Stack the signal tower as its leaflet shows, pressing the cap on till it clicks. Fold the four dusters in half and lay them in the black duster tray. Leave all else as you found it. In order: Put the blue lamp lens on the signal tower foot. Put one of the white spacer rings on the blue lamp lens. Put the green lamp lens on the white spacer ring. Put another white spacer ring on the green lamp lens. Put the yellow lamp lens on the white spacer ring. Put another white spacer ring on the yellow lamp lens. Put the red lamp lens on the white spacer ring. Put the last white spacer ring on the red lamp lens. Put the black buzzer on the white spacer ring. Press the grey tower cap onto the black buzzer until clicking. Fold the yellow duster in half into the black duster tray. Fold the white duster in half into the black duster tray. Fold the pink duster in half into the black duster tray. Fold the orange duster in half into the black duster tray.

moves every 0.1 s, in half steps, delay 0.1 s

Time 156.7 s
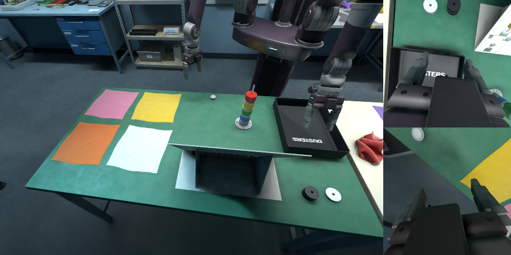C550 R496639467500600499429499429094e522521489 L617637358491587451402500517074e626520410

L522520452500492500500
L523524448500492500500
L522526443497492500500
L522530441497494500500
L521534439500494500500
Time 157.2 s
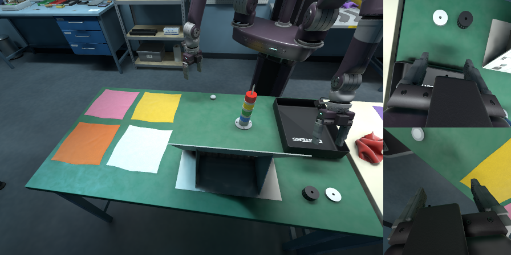C550 R496639467500600499429499429094e522521489 L623644343495587450401500510074e629529402

L519538433500494500500
L517540432
L516542430497496500500
L513542427497496500500
L509544426
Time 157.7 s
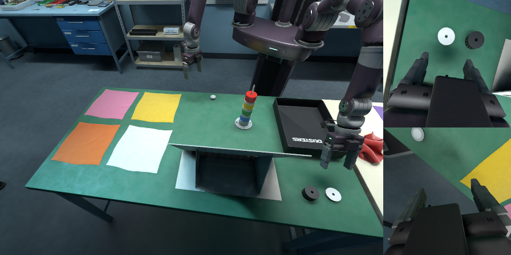C550 R496639467500600499429499429094e522521489 L627656324497587450400500506074e632545392

L507544425498498501500
Re497502497 L504536441e502580485
L503524460
L500510482
L499500496499500498500
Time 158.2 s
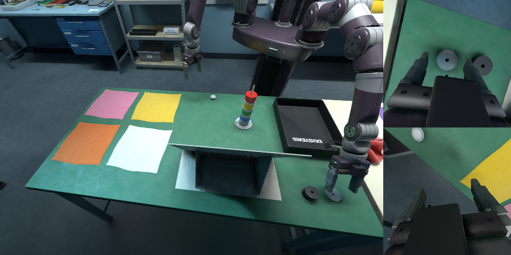C550 R496639467500600500429500429094e522520489 L629666308497587450400500505074e633565386

hold
hold
L499508498
L498520494
L496532490
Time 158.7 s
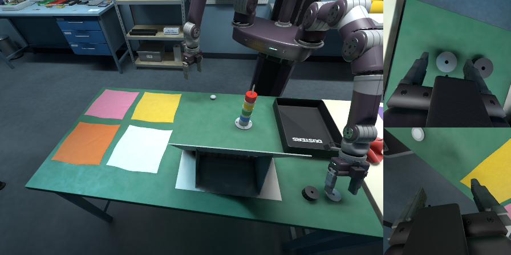C550 R496639467500600500429500429094e522520489 L628668307498587450400500504074e632567385

L498536489
L498532491
L498520494
L499508498
hold
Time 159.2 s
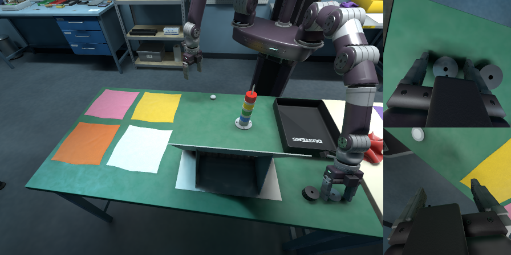C550 R496639467500600500429500429094e522520489 L627676304498587450400500505074e632578385

hold
L501500502500500500460
L501500502500500500460
L503498503500500500460
L501498504500500500490
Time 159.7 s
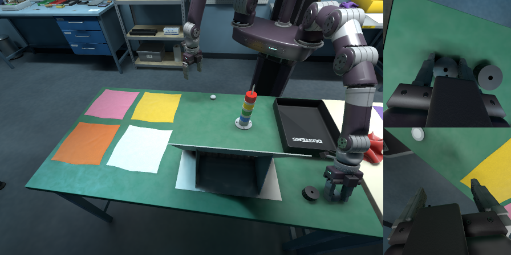C550 R496639467500600499429500429094e522520489 L627676304498587450400500505049e632579385

L501498504500500500490
L501498504499500498490
hold
L500500503500500500500
hold
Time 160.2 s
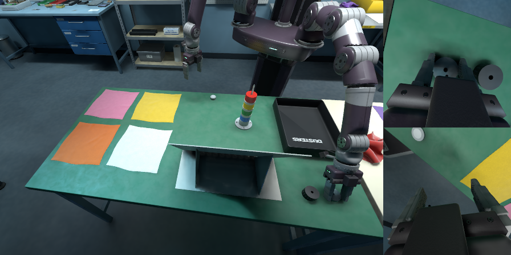C550 R496639467500600500429500429094e522520489 L627676304498586450400500504049e632578385

hold
L501498502
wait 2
L500476503
L501450504
L500426506
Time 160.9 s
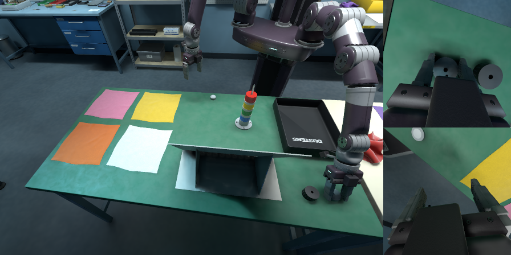C550 R496639467500600500429500429094e522520489 L627675304498586450400500504049e632577385

L501416513
L500416527
L497426545
L494434563500502500500
L493438580
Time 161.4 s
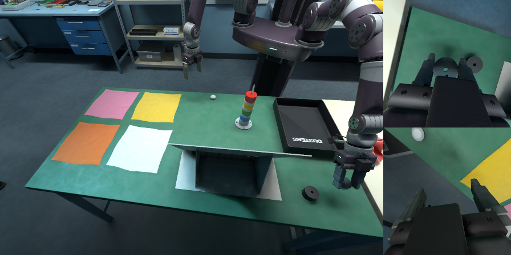C550 R496639467500600500429500429094e522520489 L627655310498586449400500504049e632554388

Re497502500 L490442589503504500500e495422555
Re497502497 L487444588503504500500e494438569
L485446580502504499500e494446569
Re500502500 L478446569502506499500e491450563
L469446562502508499500
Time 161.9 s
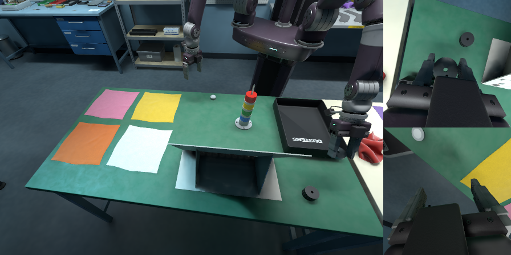C550 R496639467500600500429500429094e522521489 L625639331496586449400500508049e631534404

L456444557502510499500
Re498500501 L444444557501514502500e480444547
L435444559501516502500e477440541
Re499500498 L428446560501520502500e476444539
Re501502502 L422452563500522500500e475450541
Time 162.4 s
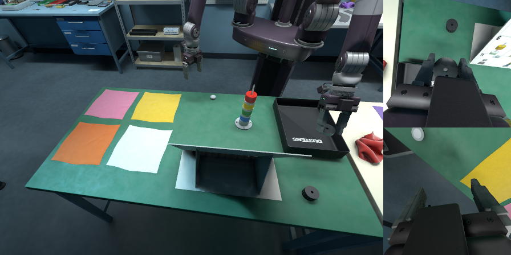C550 R496639467500600500429500429094e521520489 L611623348490586450402500520049e626517422

Re503502503 L421456561500522500500e476458539
Re503502503 L419462563500524500500e478464538
L422472563503524500500e481472533
L428480560501524502500e482480529
L429488562501524502500e483484526
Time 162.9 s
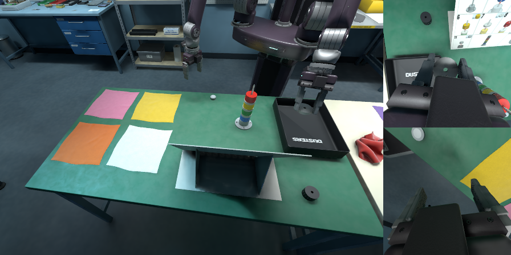C550 R496639467500600500429500429094e522521489 L594614362482586453408501538049e623510431

L429490565501524502500e484488527
L427492569501526502500e484490527
L426492573501526502500e484492527
L427492577500528500500e484492527
L429494580500528500500
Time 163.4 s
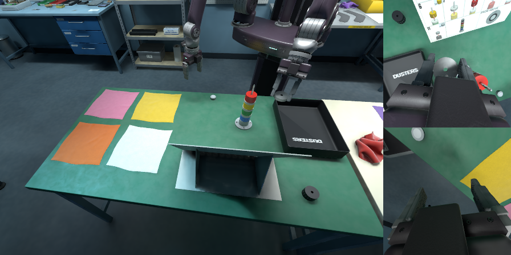C550 R496639467500600500429500429094e522521489 L576611379471587459418501558049e620508439

L429496583501530502500
L432498583501530502500
L447500570501524502500
L462500551501518502500
L479500531501510502500
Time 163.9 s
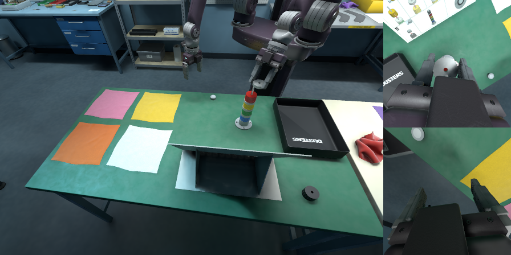C550 R496639467500600500429500429094e522521489 L560610398463587467435501576049e617507446

hold
hold
hold
L503500500
L506502500
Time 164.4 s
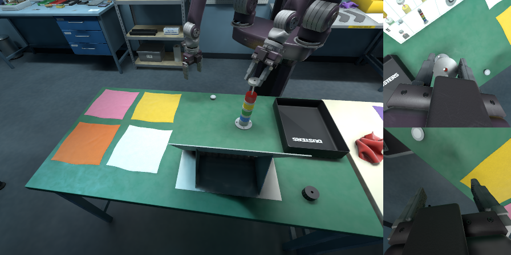C550 R496639467500600499429500429094e522521489 L557610402461587469439500579049e616506447

L504504502
L503506500
L501508502
L501510502
L501508502
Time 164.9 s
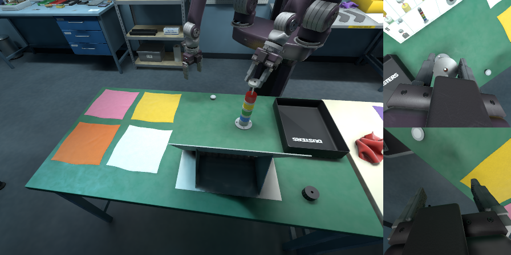C550 R496639467500600499429500429094e522521489 L557612402461587469439500579049e616508446

L501510502
L501510502
L501512502
L501512502
L501514502
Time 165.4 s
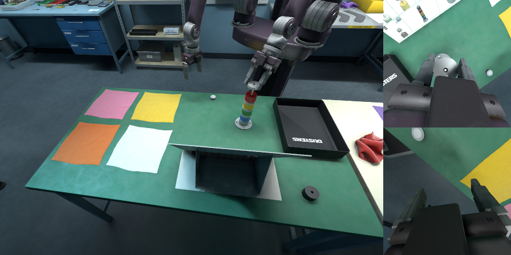C550 R496639467500600499429500429094e522521489 L557615402461587469439500579049e615511446

hold
hold
hold
L501508502
L501516502
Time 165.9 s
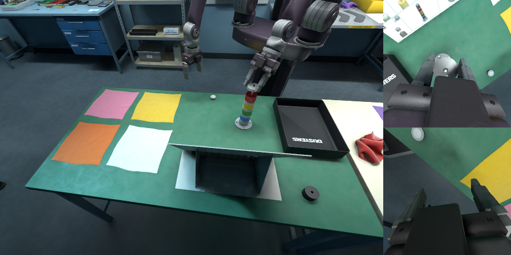C550 R496639467500600499429500429094e522521489 L557617402461587469439500579049e615513446

L501526502
L500530500
L500524500
L500516500
L500508500
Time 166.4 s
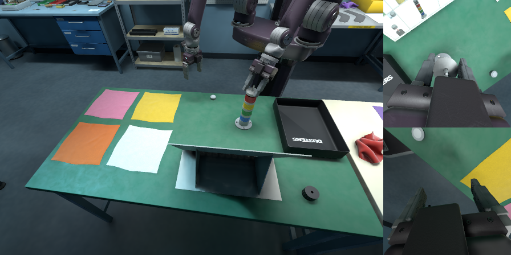C550 R496639467500600499429500429094e522521489 L557624402461587469439500579049e615519446

hold
hold
L500498500500500500531
hold
hold
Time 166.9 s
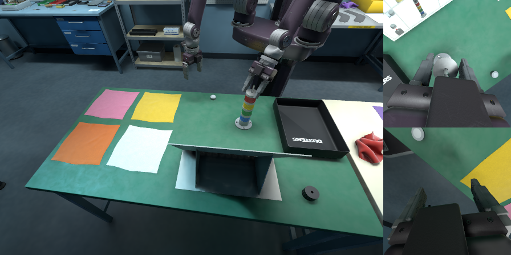C550 R496639467500600499429500429094e522521489 L557625402461587469439500579070e614520445

hold
L505494503
L509474508
L515450511
L519434515
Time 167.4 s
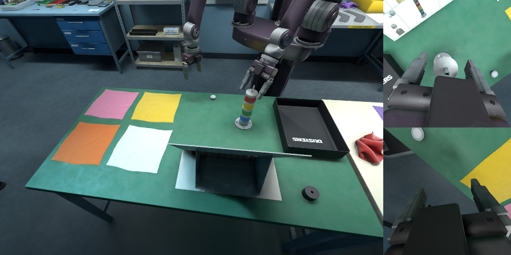C550 R496639467500600499429500429094e522521489 L558623402461587469439500579080e615518446

L519432515
L517456504500498500500
L516484488500494500500
L525500468500488500500
L536504450500480500500
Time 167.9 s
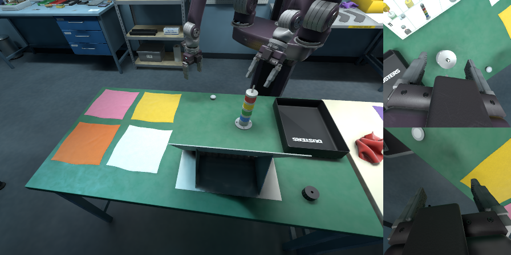C550 R496639467500600499429500429094e522521489 L562611403461587469437500578080e619506448

L551506434500474500500
L565508425500470500500
L575510419499468498500
L584510416499466498500
L588510421497466500500
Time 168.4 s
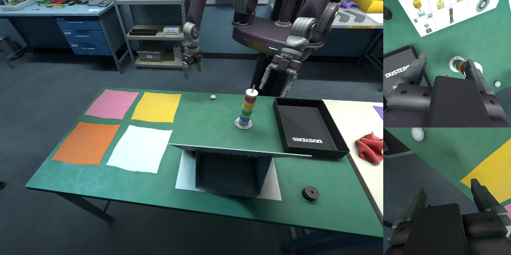C550 R496639467500600499429500429094e522521489 L576614386470587461421500561080e620508442

L586510425497468500500
L581512435499472498500
L571514441499476498500
L556518446499480498500
L546522446499484498500
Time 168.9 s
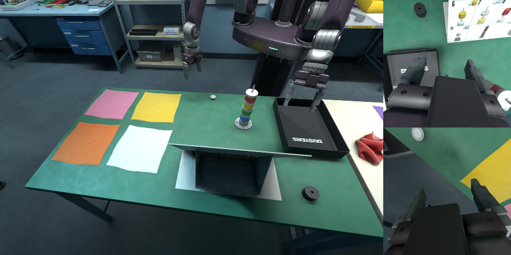C550 R496639467500600499429499429094e522521489 L596618367481587454407500538080e623513433

L541528443499486498500
L538534435499486498500
L536540432497486500500
L533546429498488501500
L528548428498490501500
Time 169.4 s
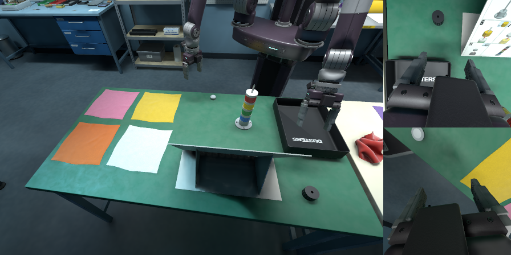C550 R496639467500600499429499429094e522521489 L605628350488587452403500525080e624523420

L522550428499492498500
L515550432
L507548435497496500500
L500548439
Re500502500 L494548441e491552441
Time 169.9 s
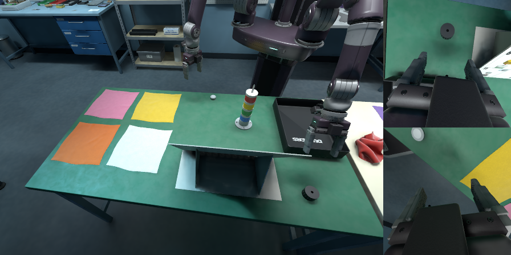C550 R496639467500600499429499429094e522521489 L609645330491587451402500519080e623541399

L493550443
L493550443
L492544448
L493538456
L493534461
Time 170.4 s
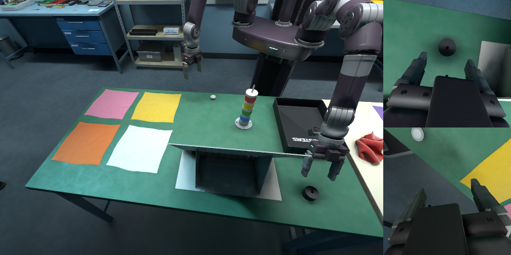C550 R496639467500600499429499429094e522521490 L607658317491587451402500518080e621552387

L494530468
L495524473
L498512486
hold
hold
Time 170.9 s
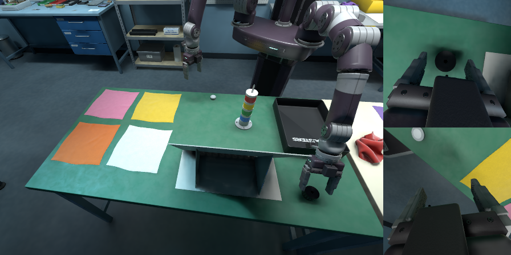C550 R496639467500600500429500429094e522521490 L605666309491587451402501518080e621563383

hold
hold
hold
L500508497
L499520493
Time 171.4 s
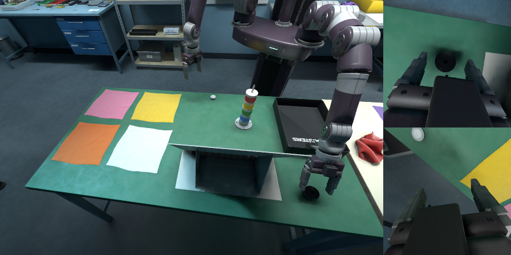C550 R496639467500600500429500429094e522521490 L605666308491587451402501518080e621564383

L498532489
L499538487
L501532489
L502520493
L502508499
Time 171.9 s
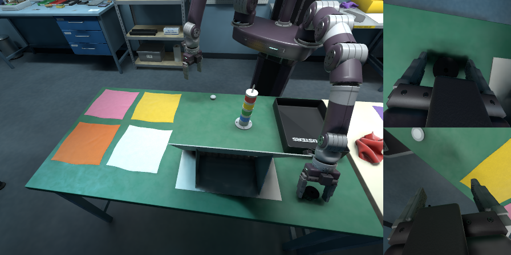C550 R496639467500600500429500429094e522521490 L605675305491587451402501518080e621575383

hold
hold
L500496503500500500460
L500498503500500500460
L500498503500500500460
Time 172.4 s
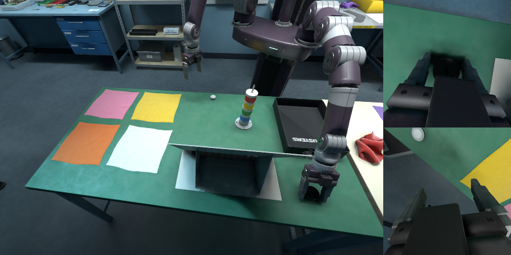C550 R496639467500600500429500429094e522521490 L605675305491587451402501518052e621577383

L500498503500500500490
L500498503500500500490
L500498503500500500490
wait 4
L500474503
L501448504
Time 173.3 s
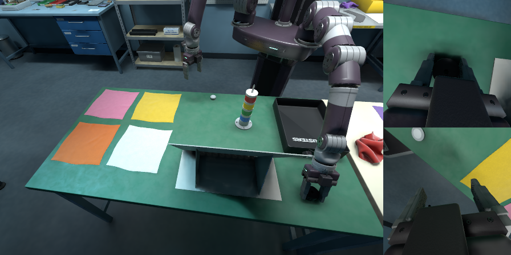C550 R496639467500600500429500429094e522521490 L605675305491587451402501518051e621577383

L501426507
L503416516
L505416530
L507426547
L507434566501502502500
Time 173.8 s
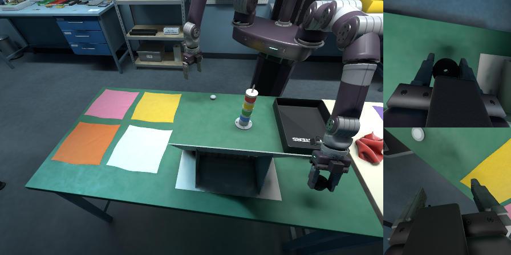C550 R496639467500600500429500429094e522521490 L606656309491586450402501518051e621557384

L509438580
L509442590
L509446593
L508448586502502499500
L503446577
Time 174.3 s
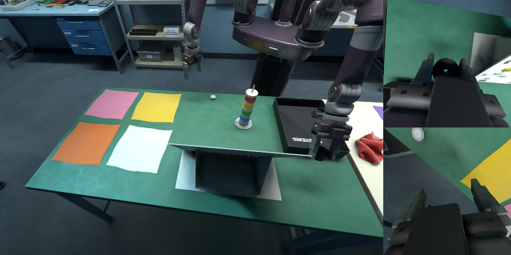C550 R496639467500600500429500429094e522521490 L609640331490586450402500520051e622532393

L493446568502504499500
L479444561500508500500
L463442561500512500500
L449440563503516500500
L437442565503520500500
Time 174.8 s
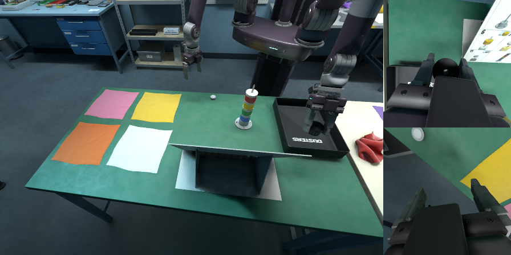C550 R496639467500600500429500429094e522521489 L603626348487586451404501527051e621515406

L433446566500522500500
L430454569500524500500
Re501500502 L430460569501524502500e480466547
L433470566501524502500
L436480567501524502500
